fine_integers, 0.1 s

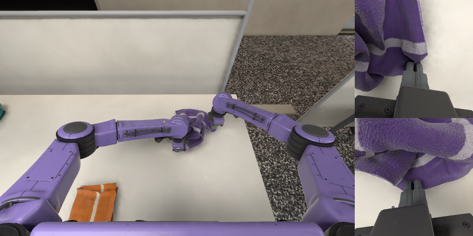R 582 -201 799, 0 0 -100, 100 0 0, 4. L 451 -3 798, 0 0 -100, -100 0 0, 4. Base. Head 0 54. Camera 123 0 1522, 58 0 -81, 0 -100 0
58159,-20100,79908,-22179,-22224,-59,416,45138,-332,79850,-22170,22224,33,395,0,0,0,-13,9500

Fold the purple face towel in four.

57275,-20082,81668,-22201,-22228,-75,578,44995,261,81614,-22224,22172,36,649,1,0,-2,-29,9495
